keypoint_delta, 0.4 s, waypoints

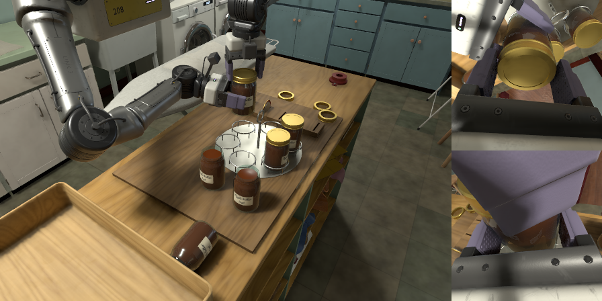R 50 428 787, 97 15 -19, -19 0 -98, 71. L 51 360 788, 0 100 0, 98 0 21, 71. Base. Camera 658, 0 62 78, 100 0 0

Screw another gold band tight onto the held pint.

R500498495495499501507500523 L500500501486499467514499534
